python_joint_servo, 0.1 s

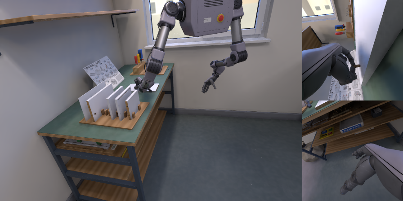R joints -21 5 90 45 -82 -26, 147 -159 737, -69 36 -63, 69 60 -41, 96, tips 15 -12 123, 26 105 124, 5 106 125, -16 106 122, -40 102 103. L joints -30 29 76 -119 -30 99, 332 485 837, 45 75 -48, -89 39 -23, 0, tips 15 -37 108, 21 -53 109, 5 -45 63, -12 -43 56, -28 -40 51. Torso joints 577. Base. Camera -1059 649 1417, 86 -19 -47, -27 -96 -11
right.servo_j([-0.362, 0.083, 1.578, 0.791, -1.434, -0.462])
right.gripper.move(0.096)
right.move_thumb(0.015, -0.012, 0.123)
right.move_index(0.026, 0.105, 0.124)
right.move_middle(0.005, 0.106, 0.125)
right.move_ring(-0.016, 0.106, 0.122)
right.move_little(-0.040, 0.102, 0.103)
left.servo_j([-0.525, 0.508, 1.333, -2.075, -0.515, 1.723])
left.gripper.move(0.000)
left.move_thumb(0.015, -0.037, 0.108)
left.move_index(0.021, -0.053, 0.109)
left.move_middle(0.005, -0.045, 0.063)
left.move_ring(-0.012, -0.043, 0.056)
left.move_little(-0.028, -0.040, 0.051)
torso.move(0.577)
base.move(0.000, 0.000, 0.000)

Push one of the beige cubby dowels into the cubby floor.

left.servo_j([-0.524, 0.504, 1.328, -2.084, -0.517, 1.731])
left.move_thumb(0.017, -0.044, 0.105)
left.move_index(0.020, -0.046, 0.105)
left.move_ring(-0.012, -0.042, 0.056)
left.move_little(-0.027, -0.039, 0.052)
